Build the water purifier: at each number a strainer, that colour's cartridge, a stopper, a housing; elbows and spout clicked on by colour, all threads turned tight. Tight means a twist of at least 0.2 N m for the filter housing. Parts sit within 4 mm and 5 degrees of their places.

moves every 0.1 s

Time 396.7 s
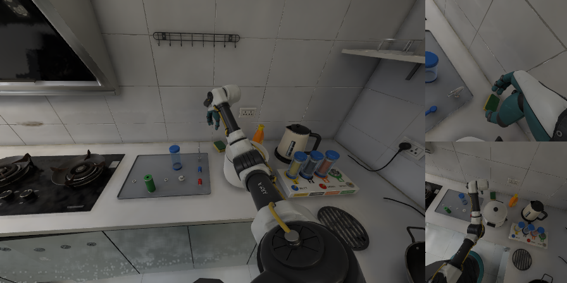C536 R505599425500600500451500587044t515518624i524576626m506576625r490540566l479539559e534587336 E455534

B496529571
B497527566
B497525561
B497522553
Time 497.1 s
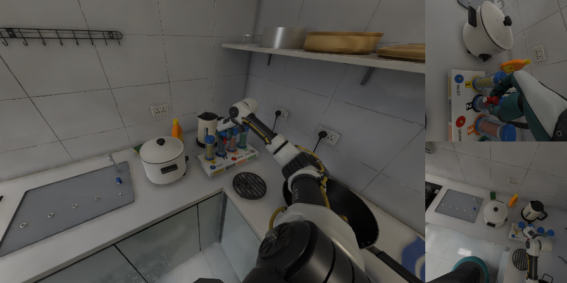C536 R522612412514595527402509519014t514531624i524560626m506561625r490543556l478542551e572582326 E455534

R535540516502483504500
R535541513504484506500
R528540509505487506500
R519539505504490504500
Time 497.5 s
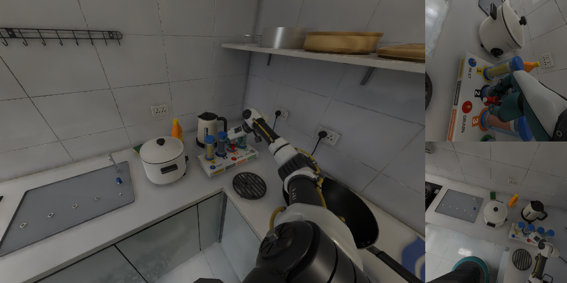C536 R533626418502595531400503500014t514531624i524560626m506561625r490543556l478542551e569584327 E455534

R510534501
R504527499
R501515498501500500500
hold
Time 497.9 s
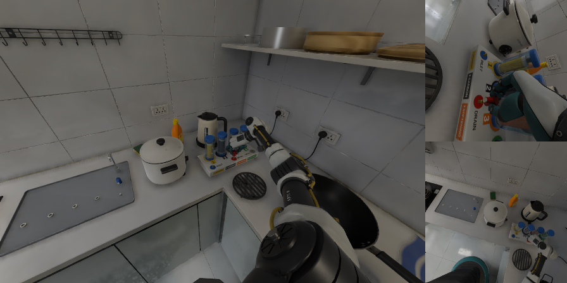C536 R537640419498594534400500493014t514531624i524560626m506561625r490543556l478542551e565588327 E455534

hold
hold
hold
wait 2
R501497497
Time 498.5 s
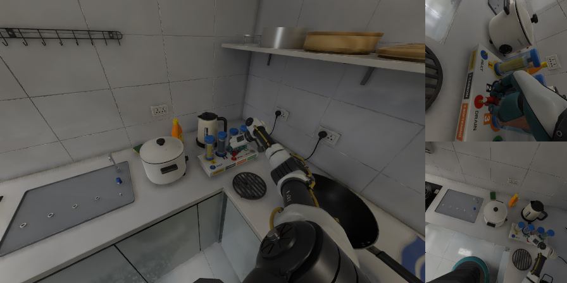C536 R537640419498594534400500494014t514531624i524560626m506561625r490543556l478542551e565588327 E455534

hold
hold
hold
R500499497500503500500
R501501496499506500500
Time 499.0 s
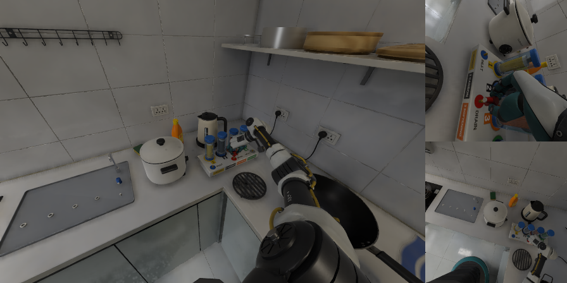C536 R537640419498594534400500495014t514531624i524560626m506561625r490543556l478542551e566588327 E455534

R501502496
R500503496500503500500
R499503497
R500504498
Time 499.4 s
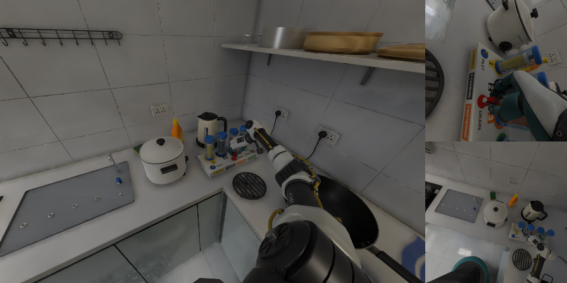C536 R538642418500594533400500500014t514531624i524560626m506561625r490543556l478542551e568588326 E455534

R499504499
R499505498
hold
R500500498
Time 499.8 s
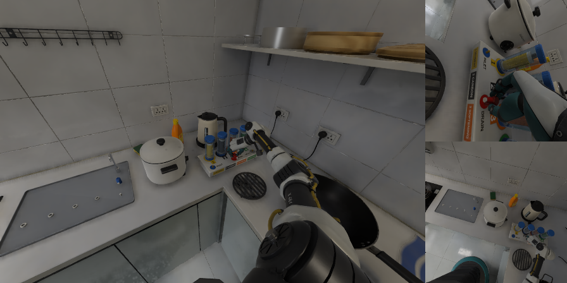C536 R538644418500594534400500500014t514531624i524560626m506561625r490543556l478542551e567589326 E455534

hold
hold
hold
R500499498500499500500
R500500498
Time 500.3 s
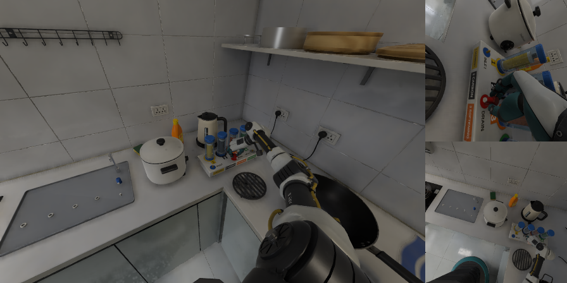C536 R538645418500594533400500499014t514531624i524560626m506561625r490543556l478542551e566589326 E455534

hold
R500499498
hold
hold
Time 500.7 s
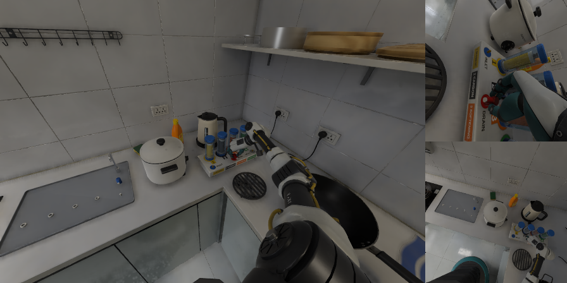C536 R538645418499594533400500499014t515531624i524560626m506561625r490543556l478542551e566590326 E455534

Rt501508498i499495498m500496499
Rt499500500i500499500m500499500
Rt500498500i500502500m500502500
Rt500496500i500504500m500504500
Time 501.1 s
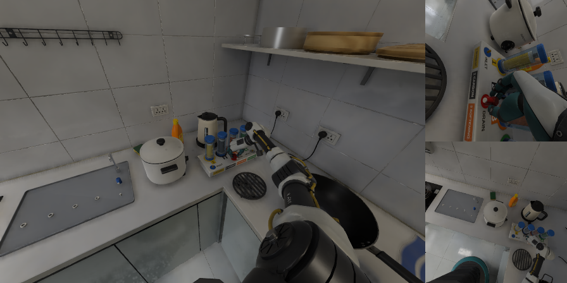C536 R538645418499594533400500499018t514529624i524561626m506563625r490543556l478542551e566590326 E455534

Rt500495500i500508500m500507500r500499502l500499501
Ri500508500r500500504l500498504
Rt501498500i500505500m500503500r500499504l500499503
Ri500501500r500497504l501499505
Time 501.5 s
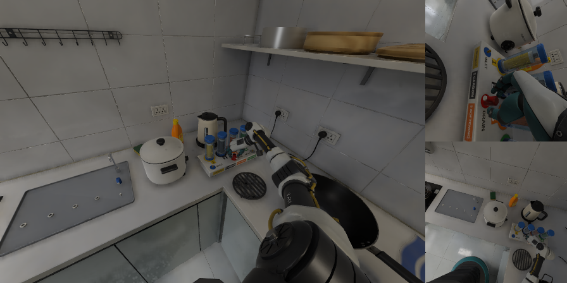C536 R538645418499594533400500499029t515525624i524569626m506569625r490542560l478540555e566590326 E455534

R499494498r500497504l501499504
R499487497m501500500r500498504l501499504
R497482496r500500502l500500502
R494482495r500500502l500500502
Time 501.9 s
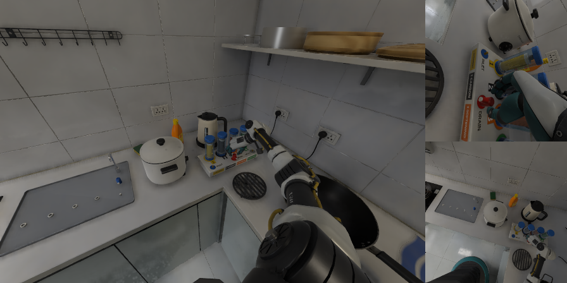C536 R537641418500594533400500499028t515525624i524569626m507569625r490540564l479539559e568588326 E455534

R489487493l500500501
R486492493r500500502
R487496493r500501501
hold
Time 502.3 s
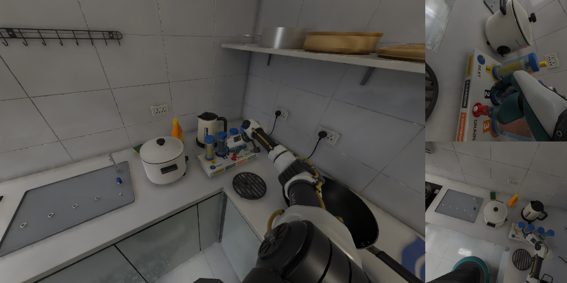C536 R532639416499594533400500499028t515525624i524569626m507569625r490540566l478539560e570588325 E455534

hold
hold
R507500492
R514503486
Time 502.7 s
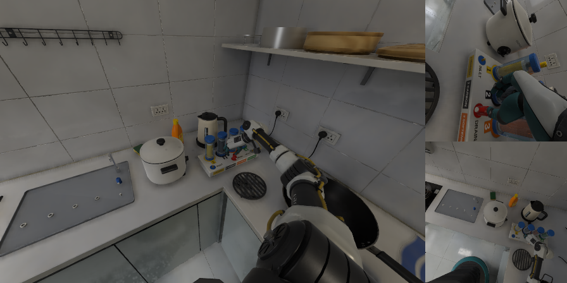C536 R534639415500594533400500499028t515525624i524569626m507569625r490540566l479539560e572587324 E455534

R520504482
R520505481
R515508485
R510512489
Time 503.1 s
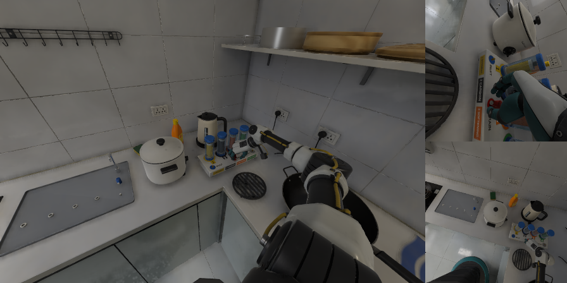C536 R540643410500594534400500499028t515525624i524568626m507569625r490540566l479539560e581577321 E455534

R505511495
R504507498
R503502500
R503499500
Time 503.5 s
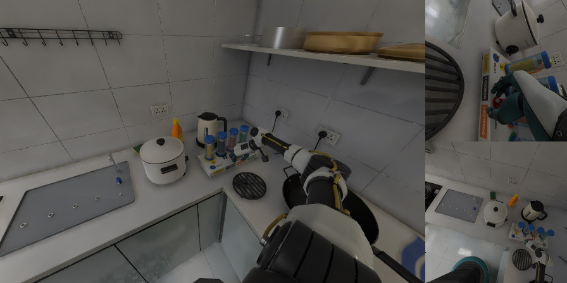C536 R542646409499594534400500499028t515525624i524568626m507569625r490540566l479539560e582578320 E455534

R502497500
hold
hold
R500498498
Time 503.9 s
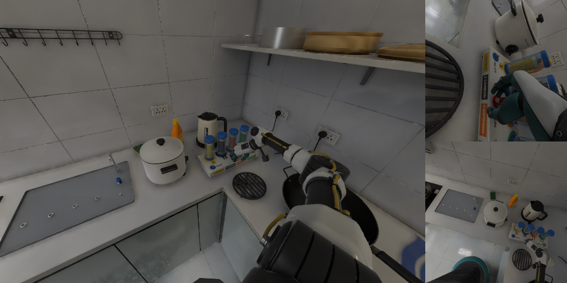C536 R543646410499594534400500499028t515525624i524568626m507569625r490540566l479539560e581579320 E455534

hold
R500495498
R499490497
R495485499
